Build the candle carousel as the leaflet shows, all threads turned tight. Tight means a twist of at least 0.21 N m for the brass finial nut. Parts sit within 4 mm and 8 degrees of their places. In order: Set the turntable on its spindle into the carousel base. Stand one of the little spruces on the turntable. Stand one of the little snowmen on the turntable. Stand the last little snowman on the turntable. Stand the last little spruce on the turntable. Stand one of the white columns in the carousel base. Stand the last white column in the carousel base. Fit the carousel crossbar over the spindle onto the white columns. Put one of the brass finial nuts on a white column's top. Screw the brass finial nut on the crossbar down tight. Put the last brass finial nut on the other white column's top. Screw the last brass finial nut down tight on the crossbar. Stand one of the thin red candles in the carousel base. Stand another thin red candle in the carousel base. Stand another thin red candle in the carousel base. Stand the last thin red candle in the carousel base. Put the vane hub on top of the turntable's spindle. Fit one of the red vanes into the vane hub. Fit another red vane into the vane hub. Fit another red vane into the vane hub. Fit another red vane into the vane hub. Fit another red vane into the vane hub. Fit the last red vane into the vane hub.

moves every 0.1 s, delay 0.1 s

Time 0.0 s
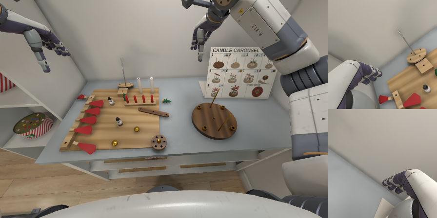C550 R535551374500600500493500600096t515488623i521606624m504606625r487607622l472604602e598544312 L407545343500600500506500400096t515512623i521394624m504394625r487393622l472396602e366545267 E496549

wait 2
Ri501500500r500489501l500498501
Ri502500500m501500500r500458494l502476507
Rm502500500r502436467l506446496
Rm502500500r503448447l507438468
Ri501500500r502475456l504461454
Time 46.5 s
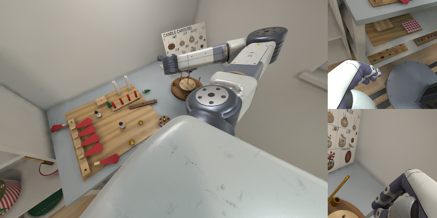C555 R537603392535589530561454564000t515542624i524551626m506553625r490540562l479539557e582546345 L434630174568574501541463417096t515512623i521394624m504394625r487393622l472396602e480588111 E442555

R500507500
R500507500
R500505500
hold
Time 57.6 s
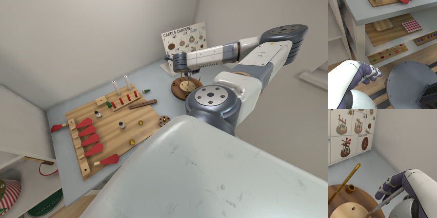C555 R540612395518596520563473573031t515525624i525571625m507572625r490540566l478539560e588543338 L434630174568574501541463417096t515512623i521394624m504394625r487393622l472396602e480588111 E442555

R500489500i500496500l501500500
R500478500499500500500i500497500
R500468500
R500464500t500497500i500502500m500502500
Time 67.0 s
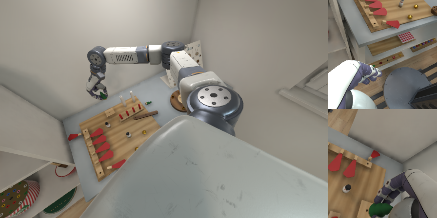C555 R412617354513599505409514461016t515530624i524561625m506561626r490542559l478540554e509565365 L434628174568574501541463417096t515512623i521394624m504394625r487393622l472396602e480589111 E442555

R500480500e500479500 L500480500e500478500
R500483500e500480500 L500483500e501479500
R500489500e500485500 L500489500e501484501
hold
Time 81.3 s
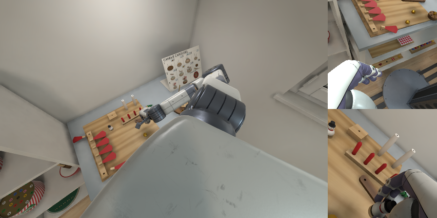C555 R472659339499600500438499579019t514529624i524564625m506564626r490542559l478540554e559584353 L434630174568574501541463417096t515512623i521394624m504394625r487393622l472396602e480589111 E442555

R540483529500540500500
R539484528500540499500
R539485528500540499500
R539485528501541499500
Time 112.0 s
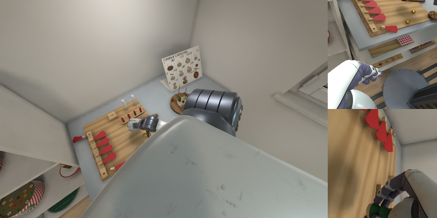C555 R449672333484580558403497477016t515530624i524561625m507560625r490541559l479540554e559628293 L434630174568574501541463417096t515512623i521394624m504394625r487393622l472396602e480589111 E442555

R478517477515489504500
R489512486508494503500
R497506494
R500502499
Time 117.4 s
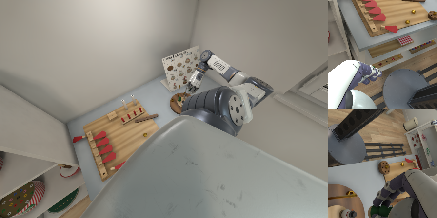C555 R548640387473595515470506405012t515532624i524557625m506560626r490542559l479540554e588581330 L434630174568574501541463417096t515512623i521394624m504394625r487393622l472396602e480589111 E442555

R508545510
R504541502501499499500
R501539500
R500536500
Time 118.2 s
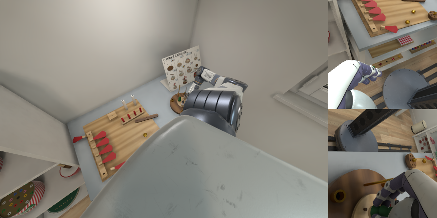C555 R551671393473595514475507404012t515532624i524557625m506560626r490542559l479540554e575590339 L434630174568574501541463417096t515512623i521394624m504394625r487393622l472396602e480589111 E442555

Rr500500501
R500500500t499504499
hold
hold
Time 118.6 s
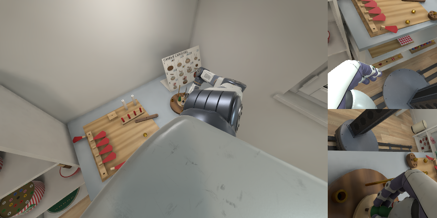C555 R551671393473595514474507404012t515531624i523557625m506560626r490541560l479540554e574591339 L434630174568574501541463417096t515512623i521394624m504394625r487393622l472396602e480589111 E442555

R501502499497500500500
R502505498494500500500
R501505499494500500500
R500505500
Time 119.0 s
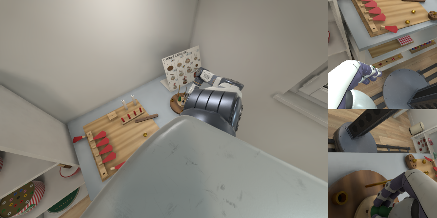C555 R552672393473596510475503403012t515531624i523557625m506560626r490541560l479540554e572592341 L434630174568574501541463417096t515512623i521394624m504394625r487393622l472396602e480589112 E442555

R500505500
R501505499
R501506500
R500508500
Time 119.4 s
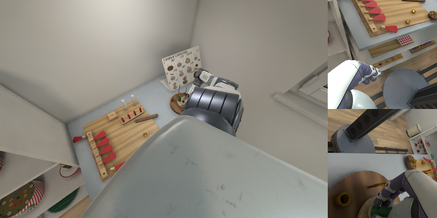C555 R552675393473596508475501403012t515531624i523557625m506560626r490541560l479540554e568593342 L434630174568574501541463417096t515512623i521394624m504394625r487393622l472396602e480589111 E442555

R499506500
hold
hold
Rt499503499m500497499l500500501
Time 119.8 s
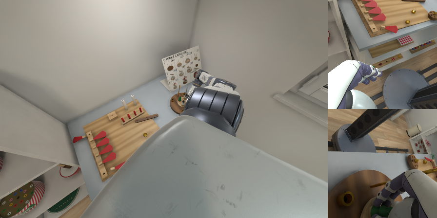C555 R552676392473596508475501403012t515531624i523557625m506560626r490541560l479540554e567594342 L434630174568574501541463417096t515512623i521394624m504394625r487393622l472396602e480589111 E442555

Rt500501500m500499500
Rt500499500i500501500m500501500l500500499
Rt500497500i500503500m500503500l500500499
Rt500495500i500505500m500505500
Rt500492500i500510500m500509499r500500502l500500502
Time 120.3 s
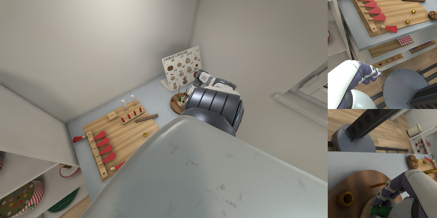C555 R552676392473596508475501403015t515530625i523558625m506561626r490541560l478540554e567594342 L434630174568574501541463417096t515512623i521394624m504394625r487393622l472396602e480589111 E442555

Rt500496500m500507499r500499503l500500503
Ri501506500r500499504
Rt500501500i501503500r500499503
R501491499m501501500l500500502
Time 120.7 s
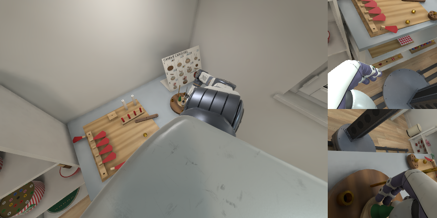C555 R552677392473596508474501403029t515524624i523566625m506569625r490541563l478540556e567594342 L434630174568574501541463417096t515512623i521394624m504394625r487393622l472396602e480589111 E442555

R501481499i501503501r500500502
R501470499i500503501l501499502
R500465499e524478495
R500463499m500500501
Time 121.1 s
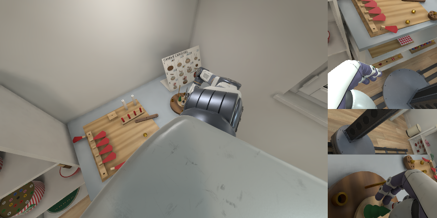C555 R552670392473596508474501403030t515525625i524569626m507570625r490540566l478540558e572591341 L434630174568574501541463417096t515512623i521394624m504394625r487393622l472396602e480589111 E442555

R500463500t500497500i500503500m500503501l500500501
R500463500i500503499
R500463500m500502500
R497460497500503500500i500500499
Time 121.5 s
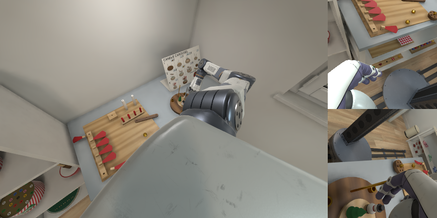C555 R552654393473596508475501403034t515523625i524572626m507572626r490540566l479539560e580582339 L434629174568574501541463417096t515512623i521394624m504394625r487393622l472396602e480589111 E442555

R494455494500507500500
R483454486500512500500
R470456477500516500500i500500501e519504473
R456467472500521500500e516510472
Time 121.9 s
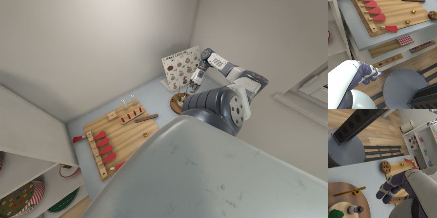C555 R549637390474596511466502406035t515522625i524572625m507572626r490540566l479539560e587579333 L434629174568574501541463417096t515512623i521394624m504394625r487393622l472396602e480589111 E442555

R447480471499524500500e510514476
R440493475499526501500e504517482
R436502481499527501500
R433510488499529501500
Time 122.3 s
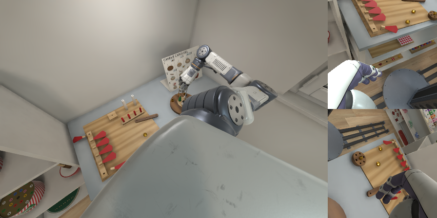C555 R529627379480596518438502422035t515522625i524572626m507572626r490540566l479539560e592584324 L434630174568574501541463417096t515512623i521394624m504394625r487393622l472396602e480589112 E442555

R433513494499531501500
R433516499500532501500
R433518504500532502500
R434519509501531502500
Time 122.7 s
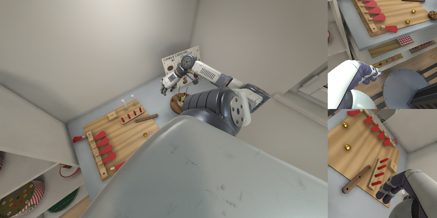C555 R502631376490597524411502455035t515522625i524572626m507572626r490540566l479539560e588588326 L434630174568574501541463417096t515512623i521394624m504394625r487393622l472396602e480589111 E442555

R435520513500530501500
R440519516500527501500
R447516517501524501500
R450515518501521501500
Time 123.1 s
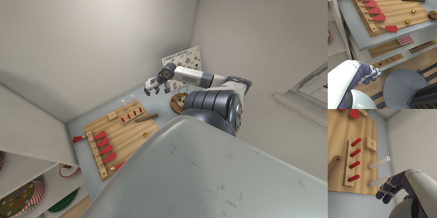C555 R477639380500597525400502495035t515522625i524572626m507572626r490540566l479539560e576587340 L434630174568574501541463417096t515512623i521394624m504394625r487393622l472396602e480589111 E442555

R448515519501520501500
R445515520501520501500
R443513518501518501500
R446510516501514500500
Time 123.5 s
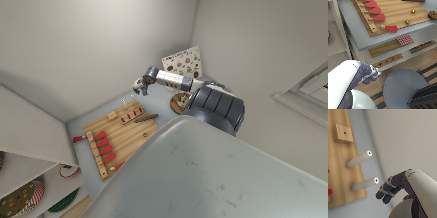C555 R456645388507597524403500524035t515522625i524572626m507572626r490540566l479539560e554601345 L434629174568574501541463417096t515512623i521394624m504394625r487393622l472396602e480589111 E442555

R457506510501509500500
R470503505501505500500
R484501502
R494500501501501500500
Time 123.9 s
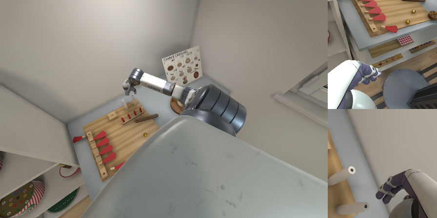C555 R439648392510597523408500538035t515522625i524572626m507572626r490540566l479539560e534609344 L434630174568574501541463417096t515512623i521394624m504394625r487393622l472396602e480589111 E442555

hold
hold
hold
R500511500
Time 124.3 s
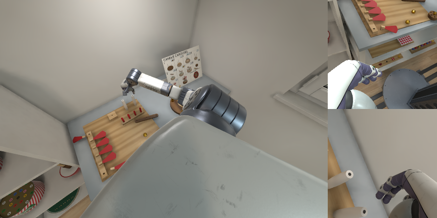C555 R437648392510597524408500539035t515522625i524572626m507572626r490540566l479539560e532610343 L434630174568574501541463417096t515512623i521394624m504394625r487393622l472396602e480589111 E442555

R501521500
R501528500
R500526500
R499523500
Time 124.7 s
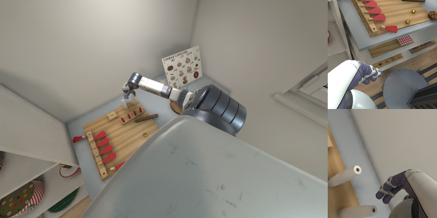C555 R438656392510597524408500539035t515522625i524572626m507572626r490540566l479539560e532611342 L434630174568574501541463417096t515512623i521394624m504394625r487393622l472396602e480589111 E442555

R500517500
R500509499
hold
R500500500
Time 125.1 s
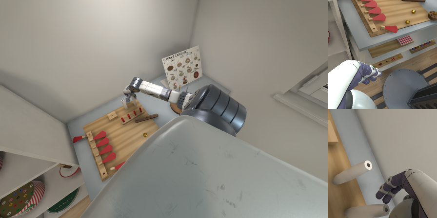C555 R438662392510597524408500539035t515522625i524572626m507572626r490540566l479539560e531613340 L434630174568574501541463417096t515512623i521394624m504394625r487393622l472396602e480589111 E442555

Rt500506500i500494500m500494500
hold
Ri500493500m500494500
Rt500505500i500493500m500494500
Rt500504500i500493500m500494500
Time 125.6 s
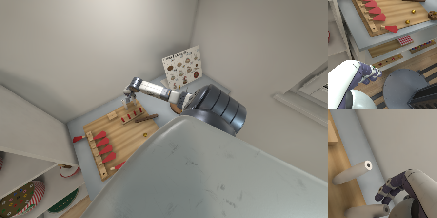C555 R438662392510597524408500539024t515527625i524566626m507567626r490540566l479539560e531613340 L434630174568574501541463417096t515512623i521394624m504394625r487393622l472396602e480589111 E442555

Rt500504500i500493500m500494500
Rt500500499i500497499m500493499
Ri500499499m500493499
Rt501506499i499496499m499498499r500500499l500500499
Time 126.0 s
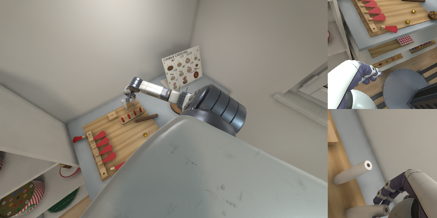C555 R438662392510597524408500539016t515529625i524560626m507560626r490540566l479539560e531613340 L434630174568574501541463417096t515512623i521394624m504394625r487393622l472396602e480589111 E442555

Rt501511498i499495499m499499499r500500497l500500497
Rt500508499i499496499m500500499
Rm500499499r500500497
Rt500507499i499495499m500498499r500500497l501501498
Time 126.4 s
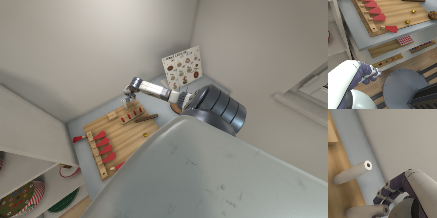C555 R438662392510597524408500539015t515530625i524560626m506560626r490540564l478539557e531613340 L434630174568574501541463417096t515512623i521394624m504394625r487393622l472396602e480589111 E442555

Rl501501498
Rr499501498
Rt502507498i499495498r499501498l500500498
R500494500
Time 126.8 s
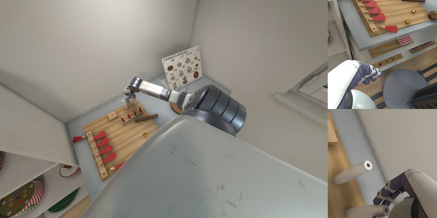C555 R438662392510597524408500539015t514530625i524559626m506560626r490541561l479540555e531613340 L434630174568574501541463417096t515512623i521394624m504394625r487393622l472396602e480589111 E442555

R500483500l500500499
R501472501t501508498r500501499
R502466501500501500500
R511465503500504499500i499494498l500501499
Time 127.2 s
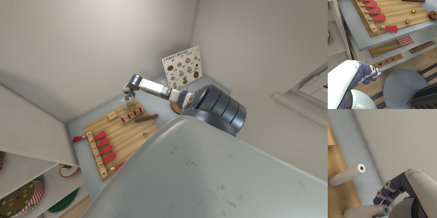C555 R438656392510597524408500539015t515530625i524560626m506560626r490541559l478540554e532612341 L434630174568574501541463417096t515512623i521394624m504394625r487393622l472396602e480589111 E442555

R526466506499509499500r500500499
R541468509499515500500
R553469512500520500500
R559471514500525500500m500497499r500501499
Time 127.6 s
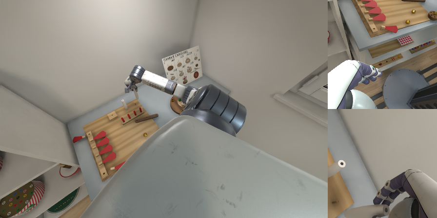C555 R448642394513597522414500550015t514530625i524559626m506560626r490542558l478541553e539607344 L434630174568573501541463417096t515512623i521394624m504394625r487393622l472396602e480589111 E442555

R562472515500529500500
R563475515500532499500l501500499
R563477515500534499500
R563479516500534499500
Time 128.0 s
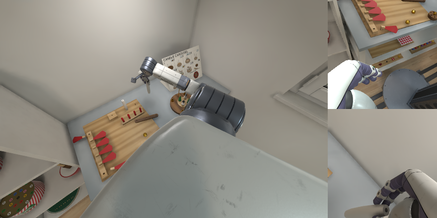C555 R476629401521597514444500583015t514530625i524559626m506559626r490543558l478541553e555602343 L434630174568574501541463417096t515512623i521394624m504394625r487393622l472396602e480589111 E442555

R565480516500534499500
R566482516500533499500
R567484516500531499500
R565487516500527499500
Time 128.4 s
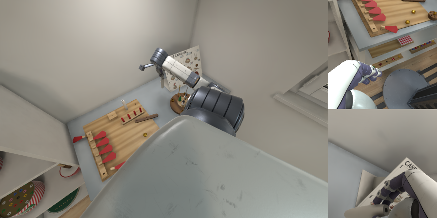C555 R499622406525597505482500598015t514530625i524559626m506559626r490543558l479541552e561600341 L434630174568574501541463417096t515512623i521394624m504394625r487393622l472396602e480589111 E442555

R562490515500522499500
R553493513500516499500
R539497509499510499500
R524499505499505499500
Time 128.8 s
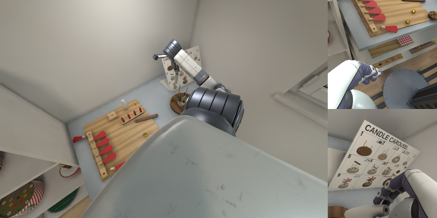C555 R524617412525597497514500599014t514530625i524559626m506559626r490543558l479541552e567600338 L434630174568574501541463417096t515512623i521394624m504394625r487393622l472396602e480589111 E442555

R510501502500502500500
R502501501
hold
R500500500500500499500
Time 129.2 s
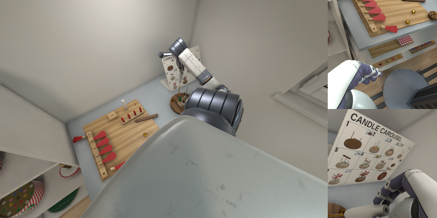C555 R530617413525597495518500598014t514530625i524559626m506559626r490543558l479541552e568600336 L434630174568574501541463417096t515512623i521394624m504394625r487393622l472396602e480589111 E442555

hold
R500501500
R501505500500500501500
R503509500
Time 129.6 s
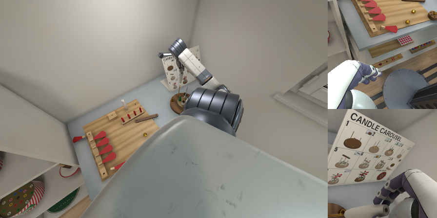C555 R530617413526597495518500598014t514530625i524559626m506559626r490543558l479541552e568601336 L434630174568574501541463417096t515512623i521394624m504394625r487393622l472396602e480589111 E442555

R503511500
R501509500t502508498i498493498m500498499
R500509500
R499510500
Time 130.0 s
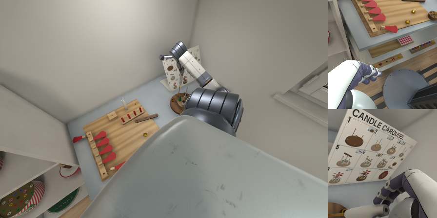C555 R531621413525597495518500598015t514530625i524559626m506560626r490543558l479541552e568602335 L434630174568574501541463417096t515512623i521394624m504394625r487393622l472396602e480589111 E442555

R500509500
R500506500
R500504500
hold
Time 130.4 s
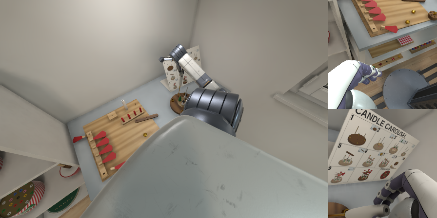C555 R531623413525597495518500598015t514529625i523559626m506559625r490543558l479541552e568603334 L434630174568574501541463417096t515512623i521394624m504394625r487393622l472396602e480589112 E442555

hold
R500500500
R500496500
R500496500
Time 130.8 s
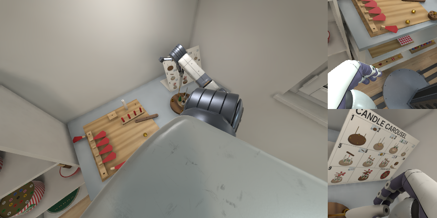C555 R530623413525597495518500598015t514529625i523559626m506559625r490543558l479541552e568603334 L434630174568574501541463417096t515512623i521394624m504394625r487393622l472396602e480589112 E442555

hold
hold
hold
hold
R501499501501500503500
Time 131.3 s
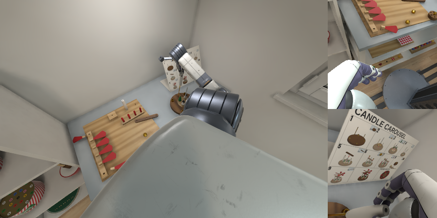C555 R530622413525597495518500598015t515529625i523559626m506559625r490543558l479541552e568603334 L434630174568574501541463417096t515512623i521394624m504394625r487393622l472396602e480589111 E442555

R502499501501500505500
R502501500
R500501500500500502500
R499502500
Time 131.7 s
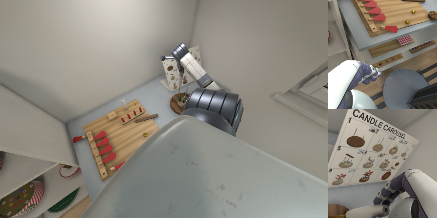C555 R531622413520598496518500598015t515529625i523559626m506559625r490543558l479541552e568604333 L434630174568574501541463417096t515512623i521394624m504394625r487393622l472396602e480589111 E442555

R500503500
R500505500
R500505500
R500503500
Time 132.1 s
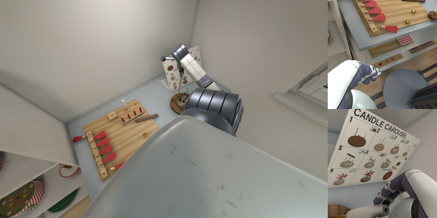C555 R531624413520598496518501598015t515529625i523559626m506559625r490543558l479541552e568605332 L434630174568574501541463417096t515512623i521394624m504394625r487393622l472396602e480589111 E442555

hold
hold
R500505500
R501509499500500501500
R501508499
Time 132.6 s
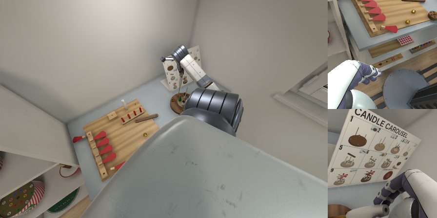C555 R531626413520598496518501598015t515529625i523559626m506559625r490543558l479541552e568606331 L434630174568574501541463417096t515512623i521394624m504394625r487393622l472396602e480589111 E442555

hold
hold
hold
R500511500
